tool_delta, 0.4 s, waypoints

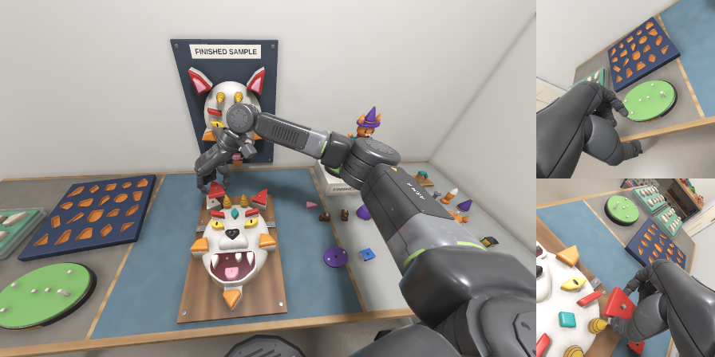R -147 403 391, 0 100 0, -94 0 -35, 21, tips 16 23 124, 15 71 125, 7 45 63, -10 43 56, -22 42 51. L -483 324 16, 0 100 0, 35 0 -94, 24, tips 15 -20 124, 15 -74 125, 6 -44 74, -10 -40 66, -21 -39 59. Base. Camera 548, 1 68 74, 100 -2 0

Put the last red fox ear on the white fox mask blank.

R458523538500500482485t501514497i501488497m500500500r500500500l501499500 L500500500500500500500t500500500i500500500m500500501r500500499l500500500 B499500500
